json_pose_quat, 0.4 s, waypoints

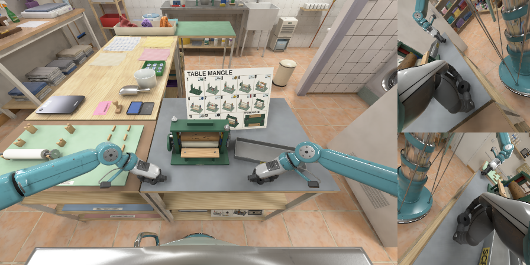R 351 -250 1, 0 0 -100, 0 100 0, 14, tips 18 26 107, 17 66 107, 6 45 63. L 350 183 1, 0 0 -100, 0 100 0, 15, tips 17 -25 107, 17 -66 108, 6 -45 63. Base. Head 0 50. Camera 116 0 595, 64 0 -77, 0 -100 0
{"right": {"position": [0.351, -0.250, 0.001], "rotation": [0.001, -0.001, -1.000, 0.000], "gripper": 0.014, "thumb": [0.018, 0.026, 0.107], "index": [0.017, 0.066, 0.107], "middle": [0.006, 0.045, 0.063]}, "left": {"position": [0.350, 0.183, 0.001], "rotation": [0.001, 0.000, 1.000, 0.001], "gripper": 0.015, "thumb": [0.017, -0.025, 0.107], "index": [0.017, -0.066, 0.108], "middle": [0.006, -0.045, 0.063]}, "base": [0.000, 0.000, 0.000], "head": [-0.001, 0.874]}

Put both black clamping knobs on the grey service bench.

{"right": {"position": [0.351, -0.250, -0.003], "rotation": [0.000, -0.001, -1.000, 0.000], "gripper": 0.000, "thumb": [0.018, 0.028, 0.105], "index": [0.018, 0.064, 0.107]}, "left": {"position": [0.351, 0.183, -0.003], "gripper": 0.001, "thumb": [0.017, -0.027, 0.107], "index": [0.018, -0.064, 0.107]}, "head": [-0.003, 0.874]}
